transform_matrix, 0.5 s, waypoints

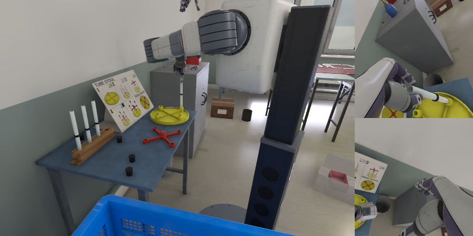R 544 -307 1373, 0 0 -100, 100 0 0, 96, tips 15 -12 123, 21 106 124, 4 106 125, -13 107 122, -28 104 102. L 558 -259 972, 5 1 -100, -63 77 -2, 5, tips 15 -31 125, 16 -58 125, 7 -45 66, -10 -42 59, -22 -41 53. Base. Camera -217 753 1273, 57 -71 -41, -78 -63 1
right matrix: 0.000 1.000 0.000 0.544 1.000 0.000 0.000 -0.307 0.000 0.000 -1.000 1.373; gripper: 0.096; thumb: 0.015 -0.012 0.123; index: 0.021 0.106 0.124; middle: 0.004 0.106 0.125; ring: -0.013 0.107 0.122; little: -0.028 0.104 0.102
left matrix: -0.772 -0.634 0.046 0.558 -0.634 0.773 0.014 -0.259 -0.044 -0.018 -0.999 0.972; gripper: 0.005; thumb: 0.015 -0.031 0.125; index: 0.016 -0.058 0.125; middle: 0.007 -0.045 0.066; ring: -0.010 -0.042 0.059; little: -0.022 -0.041 0.053
base: 0.000 0.000 0.000

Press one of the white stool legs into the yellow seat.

right matrix: 0.001 1.000 -0.001 0.544 1.000 -0.001 -0.001 -0.307 -0.001 -0.001 -1.000 1.373
left matrix: -0.772 -0.634 0.046 0.556 -0.634 0.773 0.014 -0.259 -0.044 -0.018 -0.999 0.969; gripper: 0.000; thumb: 0.017 -0.048 0.119; index: 0.019 -0.042 0.119; ring: -0.010 -0.042 0.058; little: -0.021 -0.041 0.053
